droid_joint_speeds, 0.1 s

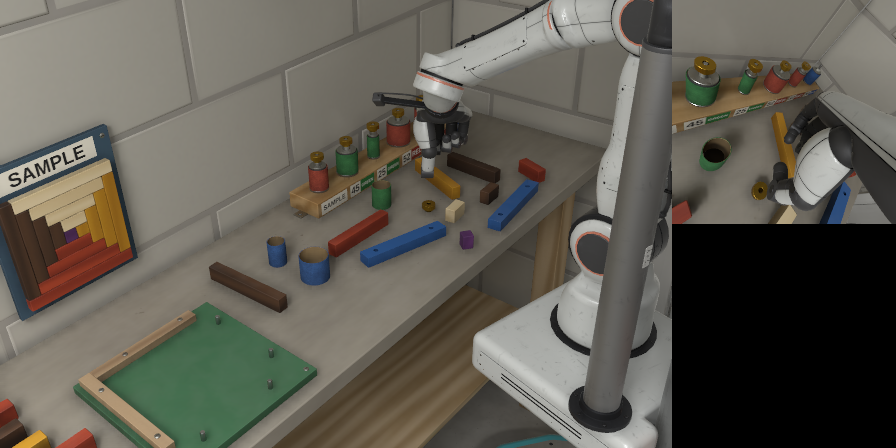R joints -8 -7 129 -58 48 71, 539 -24 74, 3 2 -100, 72 -70 1, 20, tips 24 37 155, 24 96 157, 9 62 105, -14 57 94, -30 55 84. Torso joints 410. Base. Camera -517 894 832, 71 -46 -54, -57 -82 -5

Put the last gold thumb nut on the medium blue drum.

[-0.28, -0.07, 0.24, -0.17, 0.15, 0.44, 0.85, 0.000, 0.000, 0.000, 0.000, 0.000, 0.000, 0.000, 0.000, 0.000, 0.000, 0.000, 0.000, 0.000, 0.000, 0.000, 0.000, 0.000, 0.000, 0.00]
